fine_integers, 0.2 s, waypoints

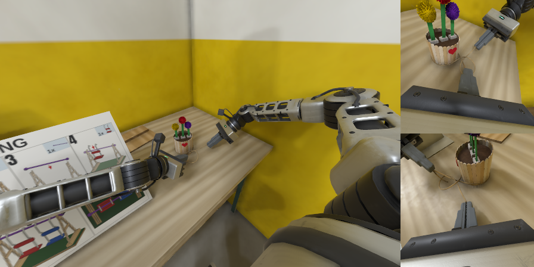R 479 -337 815, 25 70 -67, 94 -34 0, 1. L 446 -189 841, 36 -79 -50, -91 -42 1, 0. Base. Camera 113 -47 1217, 68 -44 -59, -54 -84 0
47931,-33741,81507,-20503,-14405,-9151,116,44632,-18878,84089,19660,-12465,11317,0,0,0,0

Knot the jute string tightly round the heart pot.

48705,-34130,81607,-20893,-14008,-9325,32,44318,-18810,83902,19830,-12474,11280,0,0,1,2
